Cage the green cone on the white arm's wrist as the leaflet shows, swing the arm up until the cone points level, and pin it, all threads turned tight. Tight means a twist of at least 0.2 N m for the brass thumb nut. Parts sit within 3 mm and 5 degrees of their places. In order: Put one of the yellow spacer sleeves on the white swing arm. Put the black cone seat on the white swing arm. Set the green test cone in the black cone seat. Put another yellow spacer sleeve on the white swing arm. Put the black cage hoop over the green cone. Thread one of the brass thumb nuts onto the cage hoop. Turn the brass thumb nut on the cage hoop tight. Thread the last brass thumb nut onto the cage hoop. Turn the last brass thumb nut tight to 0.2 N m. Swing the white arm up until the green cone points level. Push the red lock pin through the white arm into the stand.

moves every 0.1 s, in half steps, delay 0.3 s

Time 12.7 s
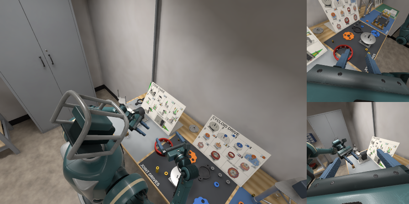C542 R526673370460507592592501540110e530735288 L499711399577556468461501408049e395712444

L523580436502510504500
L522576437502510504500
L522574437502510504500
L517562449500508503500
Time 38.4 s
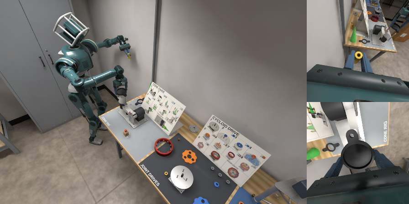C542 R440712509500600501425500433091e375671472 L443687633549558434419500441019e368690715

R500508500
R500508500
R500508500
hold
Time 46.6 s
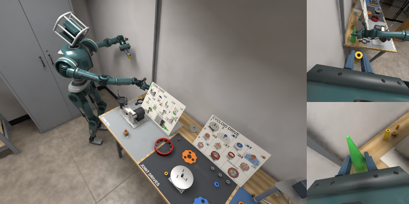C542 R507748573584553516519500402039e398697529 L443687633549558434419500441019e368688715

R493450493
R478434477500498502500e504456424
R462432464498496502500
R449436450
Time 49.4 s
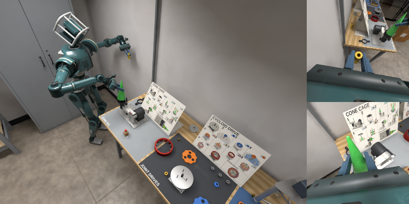C542 R444705512576561523532495406039e341670455 L443687633549558434419500441019e368689715

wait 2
R502502500
R502506500
R502510500
R502512500498500500500
R502510500e504496501
R502510500e504496501
R502508500e500496500
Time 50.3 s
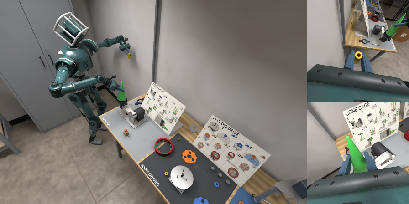C542 R445706512576561523533495406039e342671455 L443687633549558434419500441019e368689715

R500510500
R500508500
R500508502
R505506503
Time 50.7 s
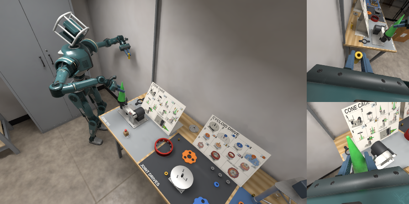C542 R445709512576561523533495406039e342670455 L443687633549558434419500441019e367688715

R503504504
R498506500504500497500
R495506497505500495500
R495504495505500493500
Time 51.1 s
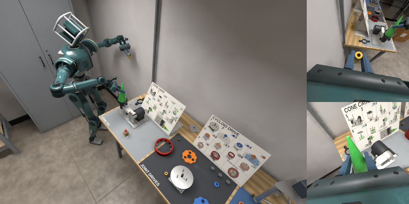C542 R446710512576561523532495406039e343671456 L443687633549558434419500441019e368689715

R495504495505500493500
R493506495505500493500
R493504495505500495500
R493504495504500497500
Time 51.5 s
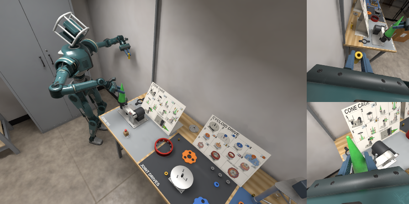C542 R445711512578558524532496405039e341672455 L443687633549558434419500441019e368689715

hold
R498504500500500500500
hold
hold
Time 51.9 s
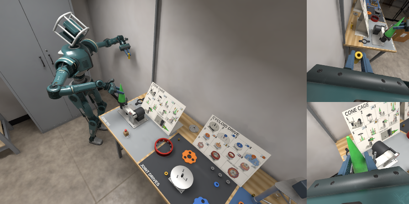C542 R444712510580553527532499405039e338673454 L443687633549558434419500441019e368689715

R500504500500500502514
R500502498
hold
hold
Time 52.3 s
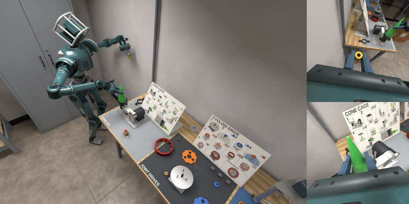C542 R443712511581553527532499405039e337673454 L443687633549558434419500441019e368689715

hold
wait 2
R483482497 L498502474500502500500
R464462488 L495504446500506500500
R447452472500498500500 L491504420502508500500
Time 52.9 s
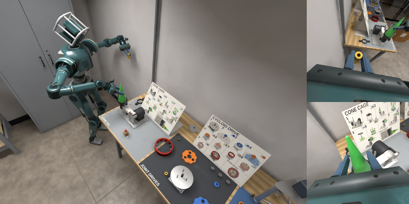C542 R443712510580554527532499405053e337673454 L443687633549558434419500441019e368689715

R435452460500494502500 L488506405502510502500
R430466443499488504500 L487508397502512502500
R434482432499484504500 L489508394500512500500
R445490436501484504500 L488506392500512500500
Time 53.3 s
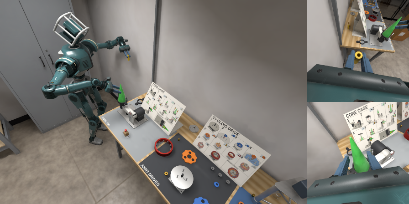C542 R436705507580554527533499405053e328673453 L442688622546558433417500444019e376694710

R458492452501486504500 L489508394502510502500
R472496468 L489508394502510500500
R485500482498496502500 L489508394500512500500
R492500491 L489508394500512500500
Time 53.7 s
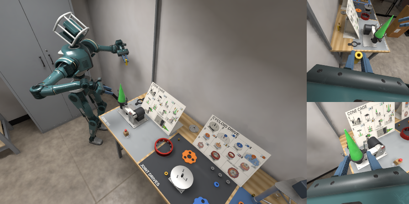C542 R422700494576556534542499409053e308675455 L439689599539559429413500451019e393700695

R497500494 L489508394502512500500
R499500496 L487508395502512502500
L487506397500510502500
L489506396500510500500
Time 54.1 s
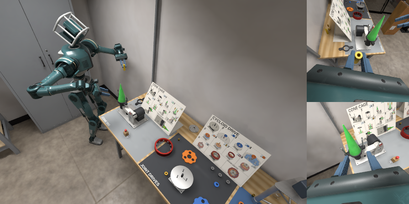C542 R418699489573557537546500411053e304676456 L437691576533560427409500459019e405701676

L489508396500512500500
L489508394502512500500
L491508396500510500500
L489506396500510500500
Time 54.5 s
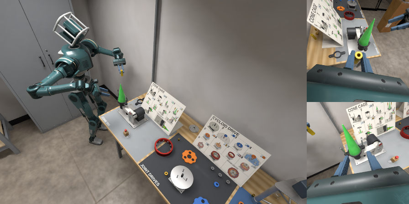C542 R418699489573557537545500411053e304676456 L434693553526561426406500467019e412700656

L490508404500510500500
L493516422500508500500
L497524446500506500500
L499522472
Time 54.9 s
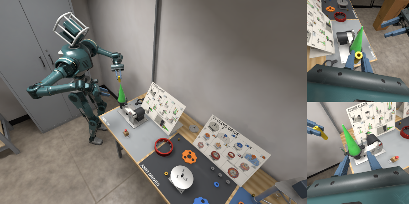C542 R418699489573557537545500411053e304676456 L432694532520562424403500474019e413697636

L501518492
L500512500
hold
L500502500
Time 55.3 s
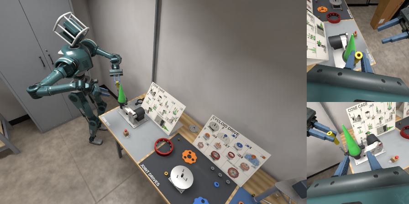C542 R418699489573557537545500411053e304676456 L430698517516563424402500480019e412696626

hold
hold
hold
hold
hold
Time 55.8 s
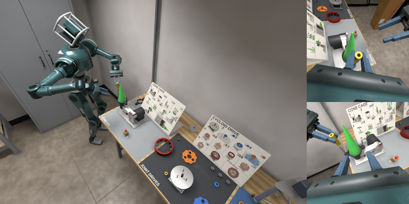C542 R418699489573557537545500411053e304676456 L430700516516563424402500480019e411697626

hold
L500502500500502500500
L498506500498502500500
L498508502
L496510503
L496510503498500500500
L498510500
L498508500
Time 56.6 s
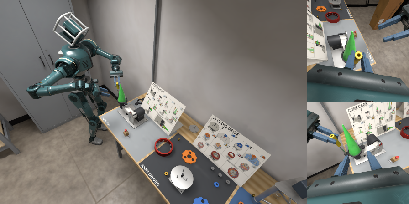C542 R418699489573557537545500411053e304676456 L430701517515562423402500481019e411698627

L498508500
L498510502
L500510500
L500508500
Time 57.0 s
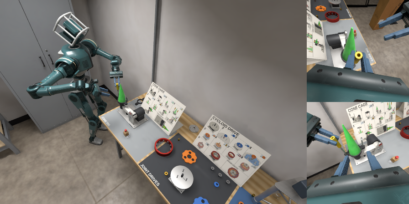C542 R418699489573557537545500411053e304676456 L429703517515561423402499481019e411700627

L500508500
L500508500
hold
hold
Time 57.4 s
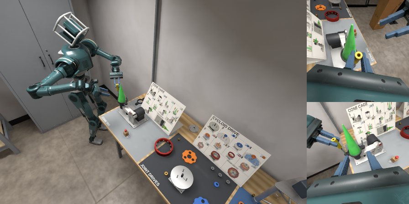C542 R418699489573557537545500411053e304676456 L429706517515561423402499481019e411701628

hold
L500520500
L500542500
L500556500
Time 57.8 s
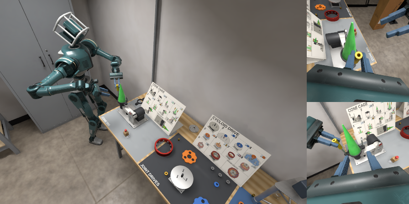C542 R418699489573557537545500411053e304676456 L429707517515561423402500481019e410701628

L500558500
L500554500
L500544500
L500530500
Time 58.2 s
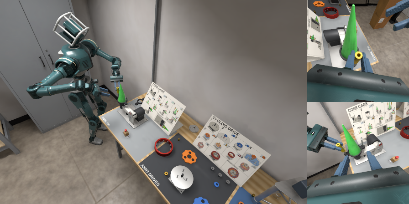C542 R418699489573557537545500411053e304676456 L429716517515561422402499481019e409705629

L498518500
L500508500
L500508500
hold
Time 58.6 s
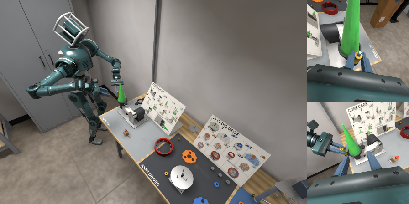C542 R418699489573557537545500411053e304676456 L429724517515561422402499481019e407710630

hold
L500508500500500502510
L498506502
hold
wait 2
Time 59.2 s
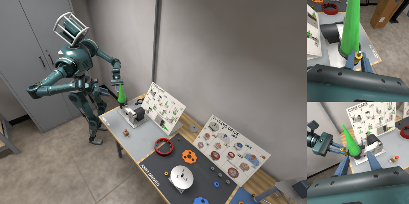C542 R418699489573557537545500411053e304676456 L429725517515561422402499481022e407710631

hold
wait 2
L499488506500500500506
L497474517500500500514
L496464525
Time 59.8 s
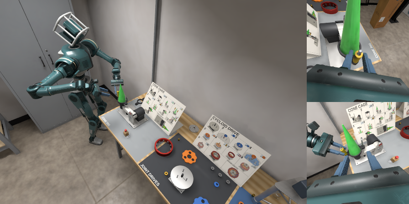C542 R418699489573557537545500411053e304676456 L429725517515561422402499481029e407711631

L497460529500500500510
L496464525e505494515
L497474519
L497488509
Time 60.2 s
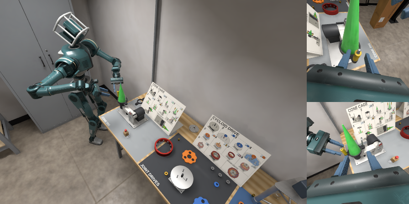C542 R418699489573557537545500411053e304676456 L428720520515561422402499481043e408709634

hold
L500500500
hold
hold
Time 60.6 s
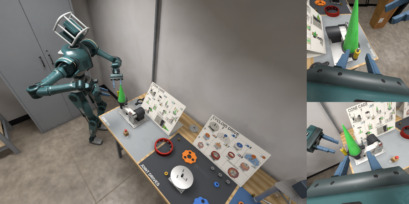C542 R418699489573557537546500411053e304675456 L428714524515561422402499480048e409708636

L505502507
L514504522499494504500
L528506544495486509500e489526532
L542512568492478513500e480542548
L554518593490470516500e470548566
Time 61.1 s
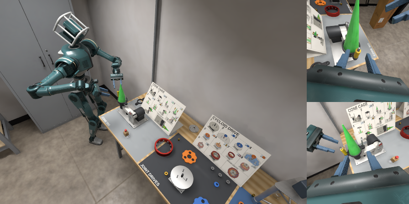C542 R418699489573557537545500411053e304675456 L429714526515561422402499480048e409708637

L562526619490464516500e459552582
L562532644492458515500e448552592
L560538670496454515500e436548602
L551540686500450512500e426538605
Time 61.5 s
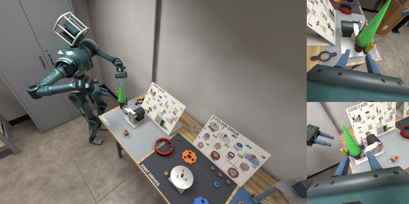C542 R418699489573557537546500411053e304676456 L438717543524558422408487462048e405716648

L536538697506450509500e419524609
L521532699511450504500e414510605
L507520691514454500500e415496599
L494508671516460497500e423482588
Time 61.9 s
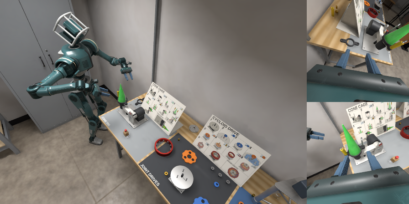C542 R418699489573557537546500411053e304676456 L451726581544560433429477433048e391726670

L484496651520464497500e432472578
L480488627519470495500e442468564
L481484596517478493500
L483484570515484495500
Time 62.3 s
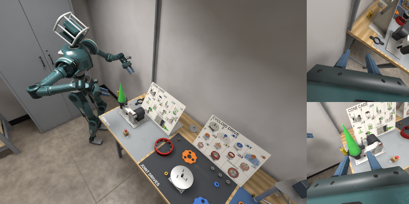C542 R418699489573557537546500411053e304676456 L451729621562566457455486412048e372726692

L489488544512490496500
L493494521
L499496506
L500500502
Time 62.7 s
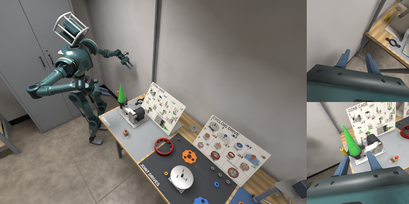C542 R418699489573557537545500411053e304676456 L447726639570567474468497405048e362719703

hold
hold
L500500498e501510494
Le500532476
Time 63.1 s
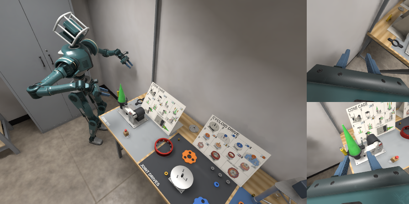C542 R418699489573557537545500411053e304676456 L447725642571567477469500405048e360717705

Le497550458
Le496554450
Le497554446
L500502498e497552442
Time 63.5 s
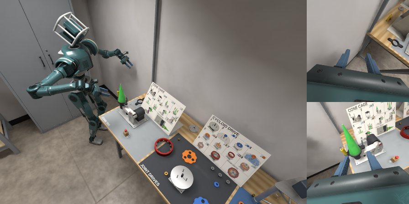C542 R418699489573557537545500411053e304676456 L446725642571567477469500405048e360720703

Le500548439
Le500540441
Le502524461
hold
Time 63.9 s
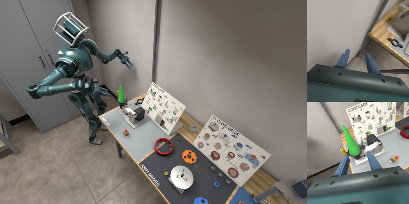C542 R418699489573557537545500411053e304676456 L446725642571567477469500405048e359732691

hold
hold
B500500498
B501501491
